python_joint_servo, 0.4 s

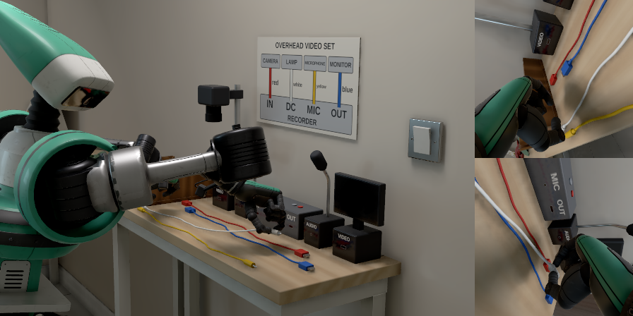R joints 114 24 -107 102 51 -94 61, 567 -108 907, 7 -60 -80, 99 11 1, 2, tips 17 35 106, 18 58 108, 6 45 63, -10 43 56, -22 42 51. L joints 99 72 -92 127 36 -95 47, 493 358 906, -6 60 -80, -99 -11 -1, 12, tips 17 -28 107, 17 -66 108, 6 -43 74, -10 -40 66, -21 -39 60. Torso joints 184. Base. Camera -298 -1301 1351, 53 83 -18, 84 -54 0
right.servo_j([1.983, 0.426, -1.866, 1.784, 0.885, -1.646, 1.058])
right.gripper.move(0.002)
right.move_thumb(0.017, 0.035, 0.106)
right.move_index(0.018, 0.058, 0.108)
right.move_middle(0.006, 0.045, 0.063)
right.move_ring(-0.010, 0.043, 0.056)
right.move_little(-0.022, 0.042, 0.051)
left.servo_j([1.722, 1.263, -1.601, 2.209, 0.632, -1.657, 0.821])
left.gripper.move(0.012)
left.move_thumb(0.017, -0.028, 0.107)
left.move_index(0.017, -0.066, 0.108)
left.move_middle(0.006, -0.043, 0.074)
left.move_ring(-0.010, -0.040, 0.066)
left.move_little(-0.021, -0.039, 0.060)
torso.move(0.184)
base.move(0.000, 0.000, 0.000)

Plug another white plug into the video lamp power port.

right.servo_j([2.020, 0.654, -1.918, 1.902, 0.828, -1.562, 0.988])
right.gripper.move(0.000)
right.move_thumb(0.018, 0.041, 0.103)
right.move_index(0.019, 0.051, 0.104)
right.move_middle(0.007, 0.045, 0.063)
right.move_ring(-0.011, 0.044, 0.056)
right.move_little(-0.021, 0.042, 0.051)
left.servo_j([1.708, 1.095, -1.595, 2.170, 0.639, -1.752, 0.896])
left.move_thumb(0.017, -0.027, 0.106)
left.move_ring(-0.010, -0.040, 0.067)
torso.move(0.185)
